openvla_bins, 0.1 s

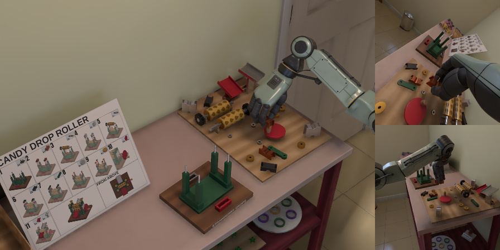R 262 -22 1889, -7 69 72, -79 41 -46, 18, tips 20 39 148, 27 76 150, 6 76 150, -16 71 145. Base. Camera 1358, 0 -75 -66

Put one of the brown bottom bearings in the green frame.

117 132 115 128 128 128 6 128 128 128 128 128 128 128 128 128 128 128 128 128 128 128
